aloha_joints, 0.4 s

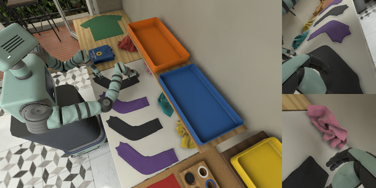R joints 79 15 -58 64 57 -87 86, 638 32 830, 0 0 -100, 100 4 0, 54, tips 13 5 105, 17 71 106, 4 72 106. L joints 13 26 -6 136 86 -116 23, 371 164 818, -1 -1 -100, -59 81 0, 50, tips 13 -8 105, 17 -71 105, 4 -71 105. Torso joints 193. Base. Camera 430 -601 1696, 21 46 -86, 92 -39 1
[0.232, 0.452, -0.104, 2.371, 1.495, -2.025, 0.405, 0.62, 0.013, -0.008, 0.105, 0.017, -0.071, 0.105, 0.004, -0.071, 0.105, 1.371, 0.269, -1.006, 1.125, 1.001, -1.519, 1.504, 0.66, 0.013, 0.005, 0.105, 0.017, 0.071, 0.106, 0.004, 0.072, 0.106, 0.193, 0.000, 0.000, 0.000]

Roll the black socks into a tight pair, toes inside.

[0.232, 0.452, -0.104, 2.371, 1.495, -2.024, 0.405, 0.62, 0.013, -0.008, 0.105, 0.017, -0.070, 0.105, 0.004, -0.071, 0.105, 1.373, 0.230, -1.019, 1.050, 0.970, -1.462, 1.478, 0.62, 0.013, 0.007, 0.105, 0.017, 0.071, 0.106, 0.004, 0.071, 0.105, 0.193, 0.000, 0.000, 0.000]
